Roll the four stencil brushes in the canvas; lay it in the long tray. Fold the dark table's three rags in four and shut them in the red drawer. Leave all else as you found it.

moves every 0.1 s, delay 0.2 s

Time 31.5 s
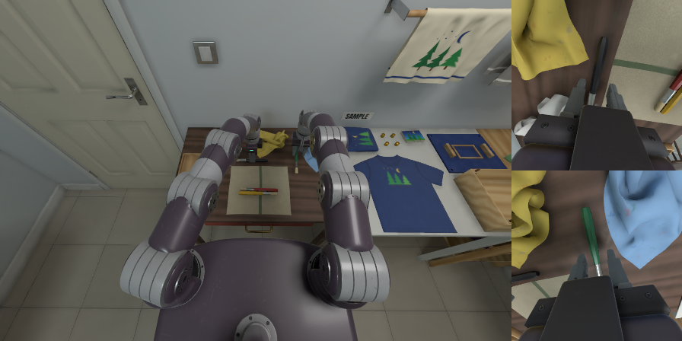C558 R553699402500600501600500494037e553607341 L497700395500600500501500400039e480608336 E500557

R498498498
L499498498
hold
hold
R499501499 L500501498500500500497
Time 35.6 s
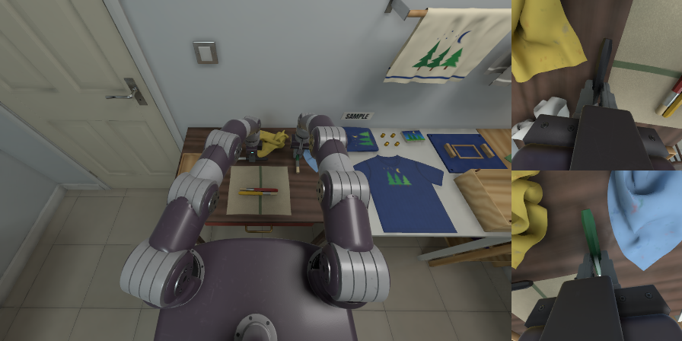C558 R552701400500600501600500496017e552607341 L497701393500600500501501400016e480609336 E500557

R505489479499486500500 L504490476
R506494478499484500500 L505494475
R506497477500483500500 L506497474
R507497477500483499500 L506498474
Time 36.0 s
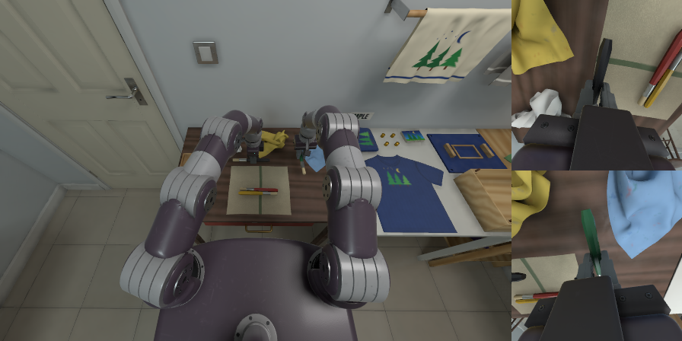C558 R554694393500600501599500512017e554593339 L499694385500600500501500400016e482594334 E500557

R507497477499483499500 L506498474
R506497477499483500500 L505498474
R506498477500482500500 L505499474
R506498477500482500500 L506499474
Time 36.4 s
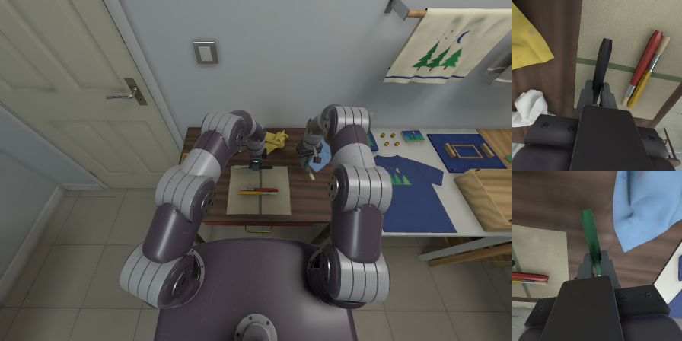C558 R557693385500600501594500533017e555585336 L501694376500600501501501400016e484586330 E500557

R506497477499483500500 L506498473
R506497477499483500500 L506498474
R506498477500483499500 L505499475
R506498477500483499500 L505499476
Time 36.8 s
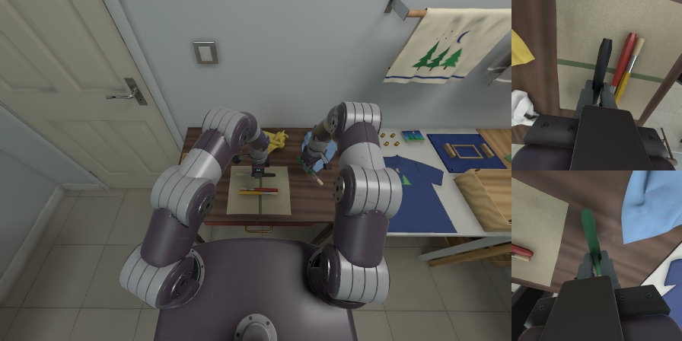C558 R561693375499600501581500559017e557580333 L504694365499600500501500400016e487581326 E500557

R505498478500483500500 L504501479
R503498479499482500500 L503503483
R502498481499483500500 L503506489
R502499482500483500500 L502508493
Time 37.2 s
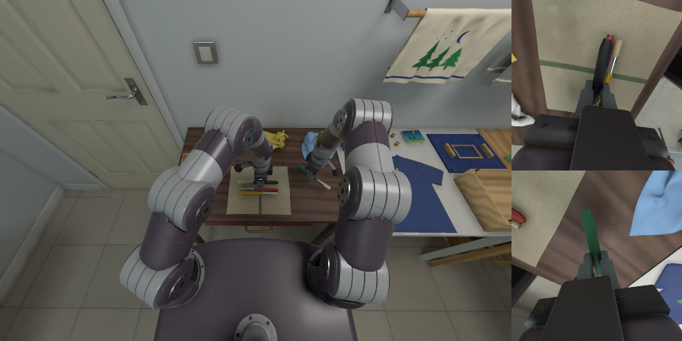C558 R563692367500600501566499575017e559575329 L506694357499600500501500400016e490577323 E500557

R502499483500484500500 L501509495
R501499484500485499500 L501509496
R500499487500488499500 L500506497
R500499491500492500500 L500504498
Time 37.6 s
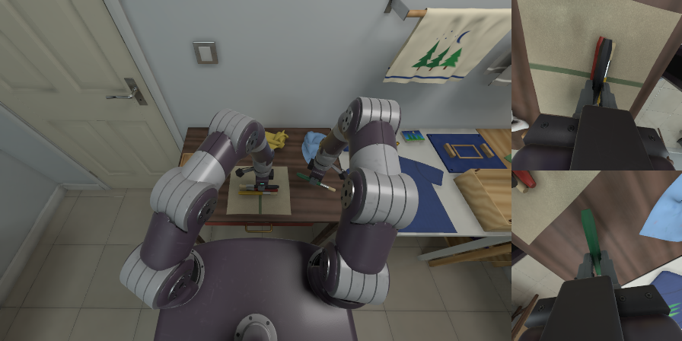C558 R565692360499600501545499589017e561572327 L508697353499600500501500400016e491579322 E500557

R499499494499496500500
R499499498
L499499499
hold
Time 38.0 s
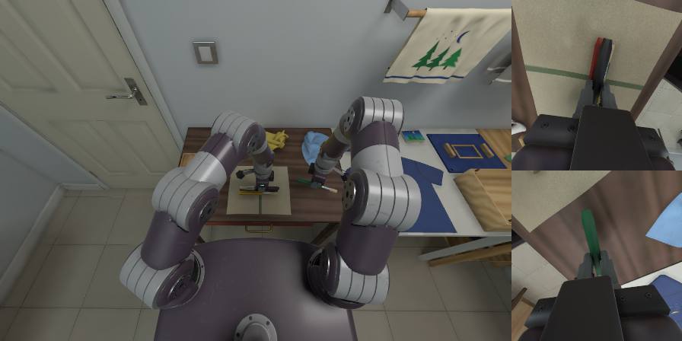C558 R565692356500600500533500594017e561571326 L508699353499600500501500400016e492581323 E500557

hold
hold
hold
R499499500
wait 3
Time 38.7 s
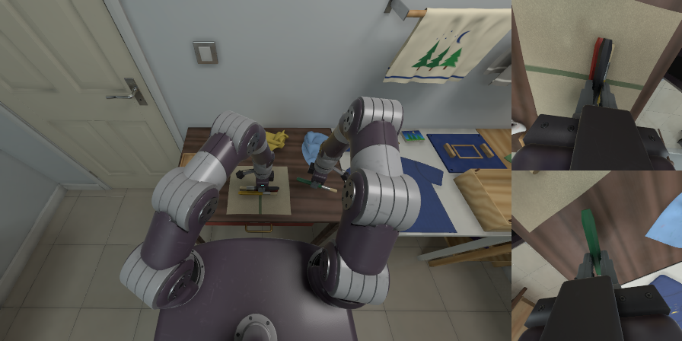C558 R565692356500600500533500594017e561571326 L508699353499600500501500400016e492581323 E500557

L499501499
L499503499
L500505499
L500506498
L499505498
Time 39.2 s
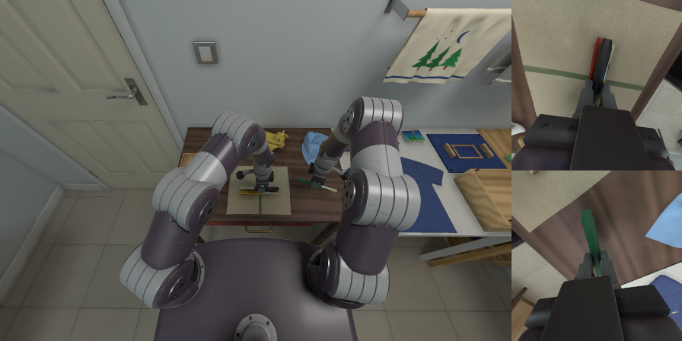C558 R565692356500600500533500594017e561571326 L508700353499600500501500400016e492581323 E500557

L499503498
L499501499
hold
hold
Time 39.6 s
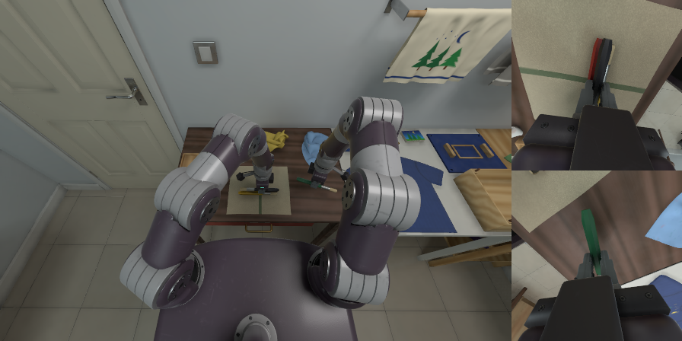C558 R565692356500600500533500594017e561571326 L508703352499600500501500400016e493583323 E500557

L499499499500500499510
hold
hold
hold
hold
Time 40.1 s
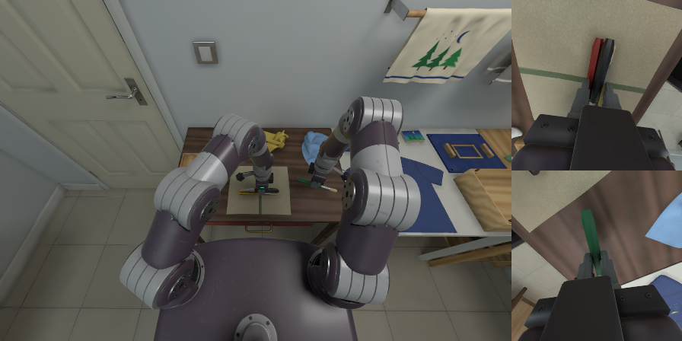C558 R565692356500600500533500594017e561571326 L508703352500600500501500400026e492583324 E500557

hold
hold
hold
L498492499
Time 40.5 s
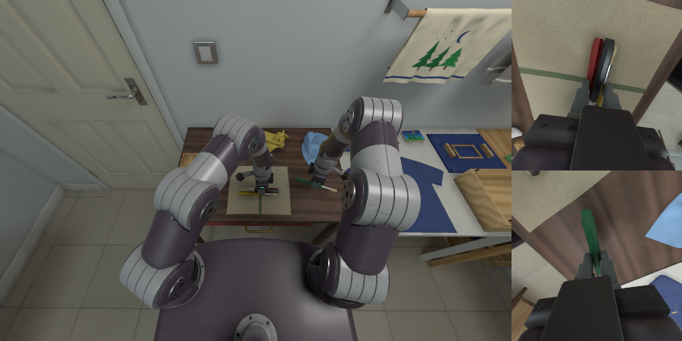C558 R565692356500600500533500594017e561571326 L508703352500600500501500400026e492583324 E500557

R497499499 L497484499
R494499498501499500500 L493475499
R490499497 L487471497
R482499495500497500500 L478474496
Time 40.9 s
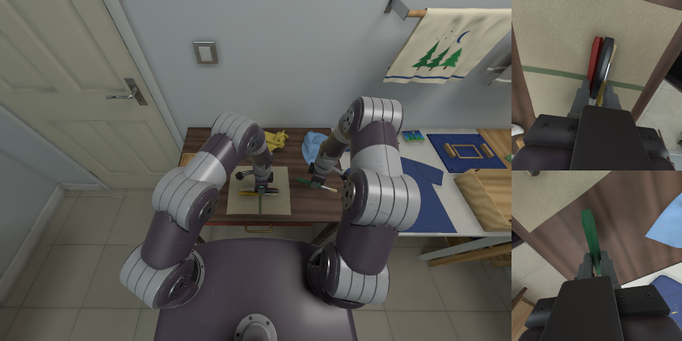C558 R565692356500600500533500594017e561571326 L508700352500600500501500400026e492581323 E500557

R475500493500496500500 L468481494
R469501491500494500500 L460488493
R465501490500493500500 L456493492500500501500
R463502489500493500500 L454495491
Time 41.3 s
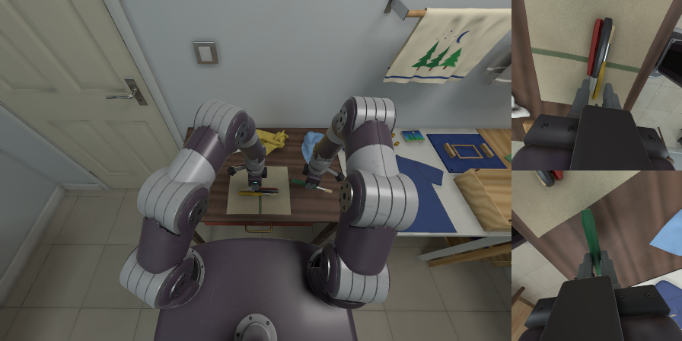C558 R559692355500600500530500595017e556571326 L501690351501600500501500400026e485571320 E500557

R463501489500493501500 L453496491
R464501489500493501500 L453496492
R463502489500493501500 L453496491
R462502490500493501500 L455497491
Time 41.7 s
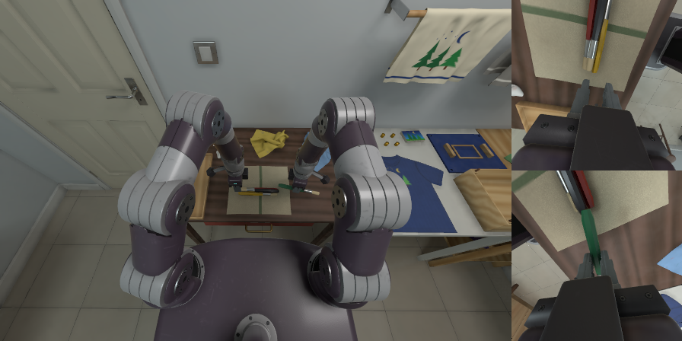C558 R546693351501600501521499598017e546570325 L484687348501600500501500400026e474565320 E500557

R462502490500493501500 L459498491
R460504491500493500500 L466499491
R458505493500494500500 L473501490
R457506495500495501500 L479503490
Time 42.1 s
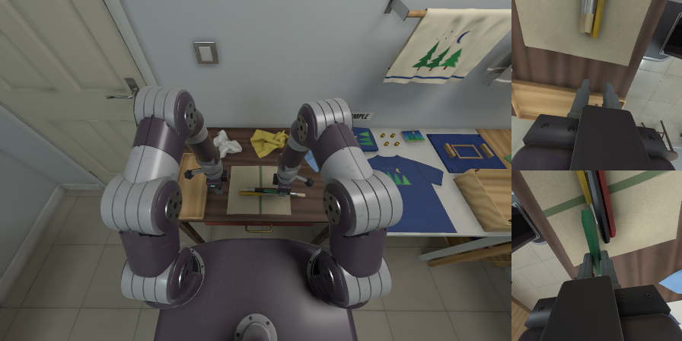C558 R529695346500600501510499600017e535571323 L464686343501600500501500400026e462563319 E500557

R457507496500496501500 L484504490
R464510496500496501500 L488503492
R473513497500497501500 L491502494500500501500
R484515499500498501500 L495501496
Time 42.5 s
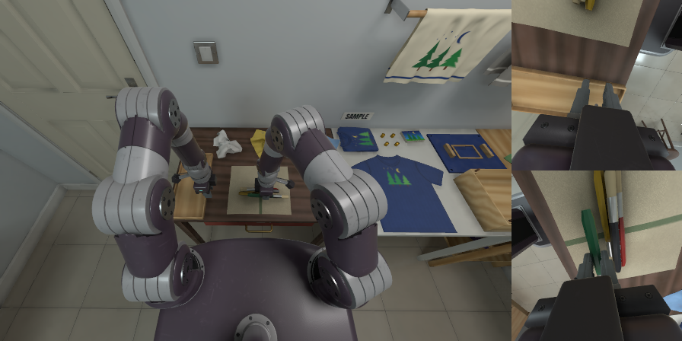C558 R513697343501600501503499600017e523574320 L455687340501600500501500400026e455563319 E500557

R492516500
R498514499
R500510499
R501505499 L500499498
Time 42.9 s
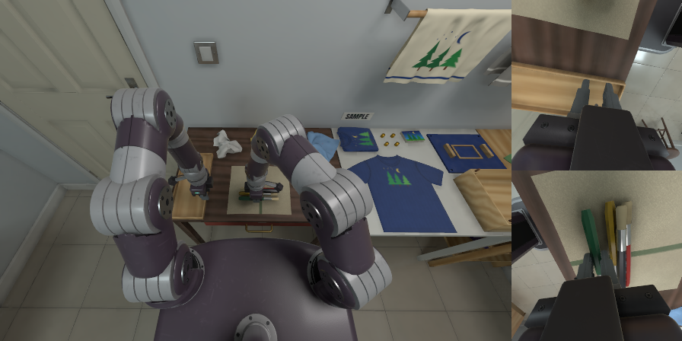C558 R503703342501600500499500600017e517581321 L452688338500600500501500400026e454563319 E500557

hold
hold
hold
hold
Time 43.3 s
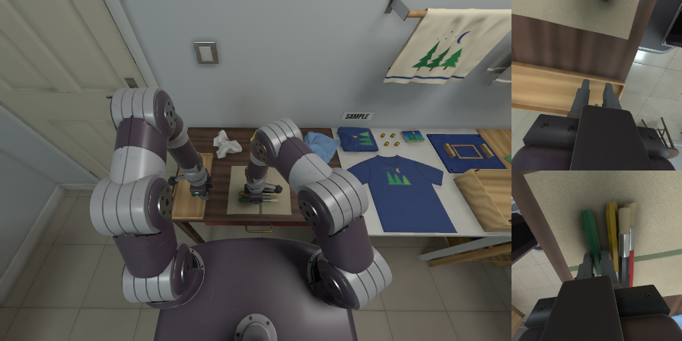C558 R503707342500600500499500600017e516584321 L452688338500600500501500400026e454563319 E500557

L501499500
R501499500 L502499500
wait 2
R501499499
hold
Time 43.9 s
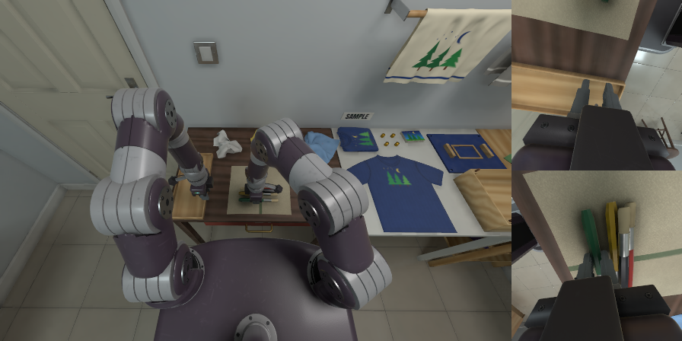C558 R503707342500600500499500600017e516583321 L452688338500600500501500400026e454563319 E500557

R501499499500500500510
R501500499500500500509
hold
R500500498
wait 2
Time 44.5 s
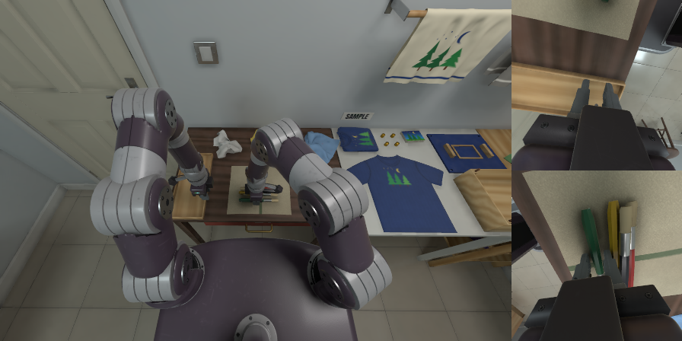C558 R503707342500600500499500600026e516584321 L452688338500600500501500400026e454563319 E500557

hold
hold
hold
R502493499 L504500498
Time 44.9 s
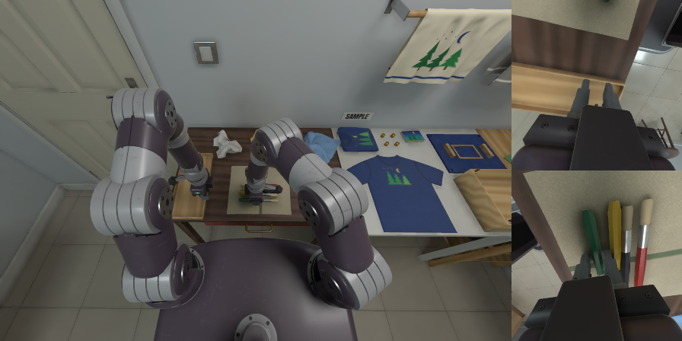C558 R503707342500600500499500600026e516584321 L452688338500600500501500400026e454563319 E500557

R503485498 L509501497500500500503
R506478497 L517503495
R511477494500500500503 L524504493
R519481491 L532505492
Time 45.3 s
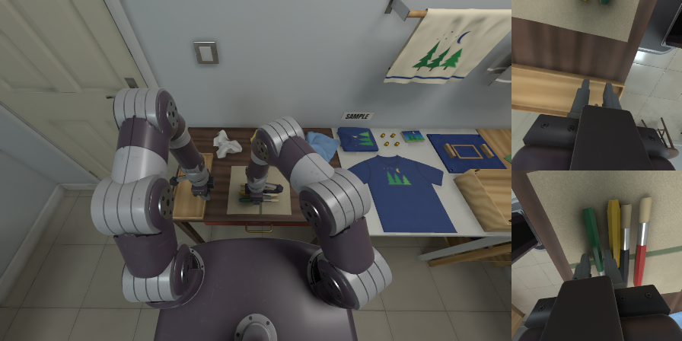C558 R504704342500600501499499600026e517581320 L454689337500600500501500400029e455563319 E500557

R525488488 L538506492
R530494485 L542507492
R531498485500500500503 L543508491500500499503
R529501485 L540509491
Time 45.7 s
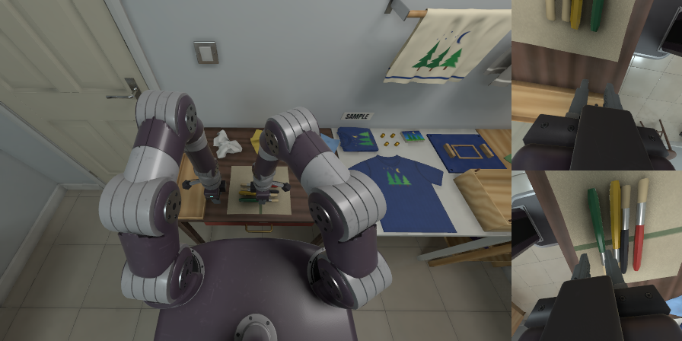C558 R509697340500600501499499600029e522573318 L464691336499600500501500400029e465565320 E500557

R525504487 L535511492
R518510490 L524514494
R511514494 L515518496
R506516496 L508519497
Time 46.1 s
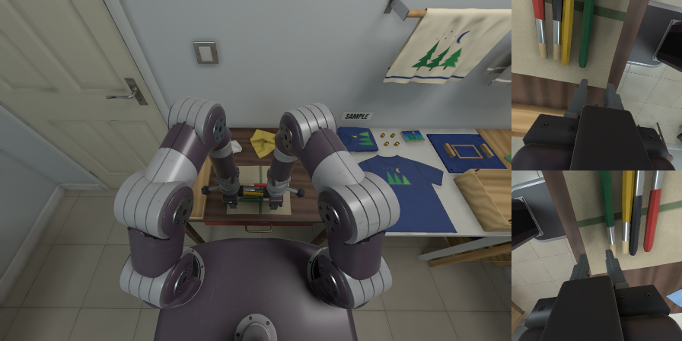C558 R522697334499600501499499600032e529571319 L481695333499600500501500400032e477569319 E500557

R503515497 L505517498
R502512497 L503514497
R502508498 L502509497
L501504498
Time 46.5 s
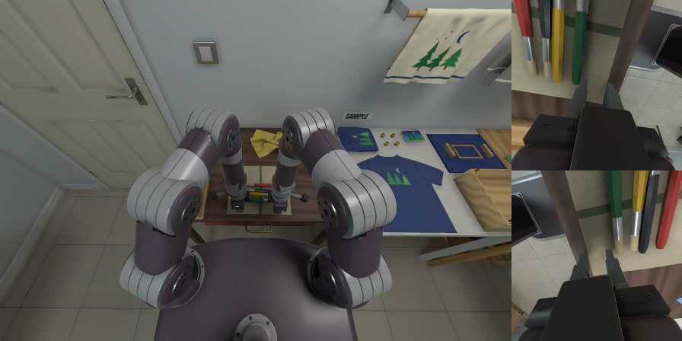C558 R526703332500600501499499600032e530577322 L486702331500600500501500400032e482576322 E500557

hold
hold
hold
hold
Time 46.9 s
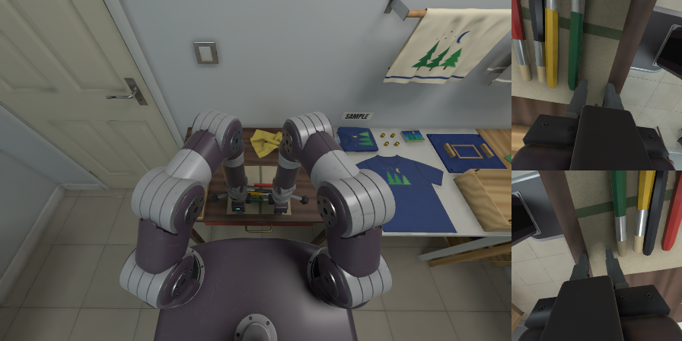C558 R526706331500600501499499600032e530579322 L486706331500600500501500400032e483579322 E500557

hold
R499500499 L499500500
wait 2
L500499499
hold
L500499499500500500497
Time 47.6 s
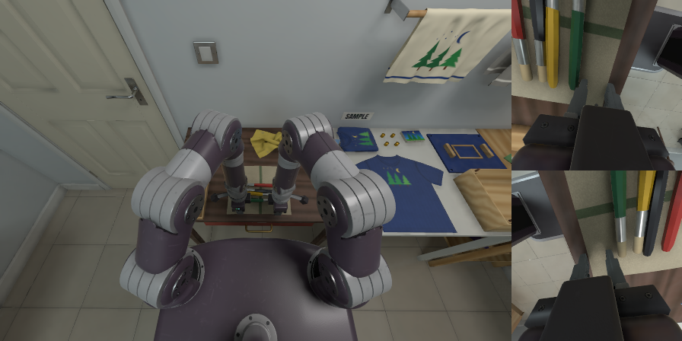C558 R526706331500600501499499600032e530579322 L486706331500600500501500400032e483579322 E500557

R500501500 L500501500
R500503501500500500497 L500504500
R500504502 L500505500
R500504502 L500504499
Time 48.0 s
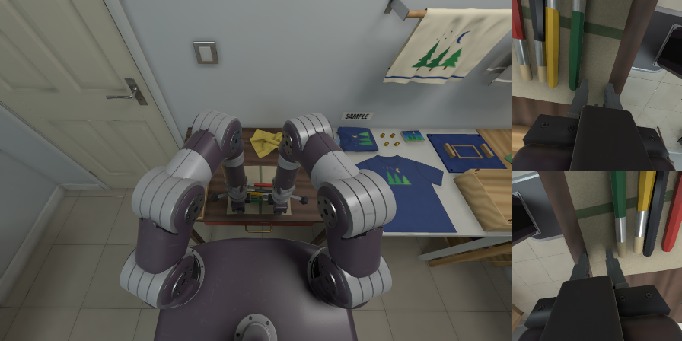C558 R526707332500600501499499600031e530579322 L486706331500600500501500400029e483579323 E500557

L500502499
hold
hold
hold
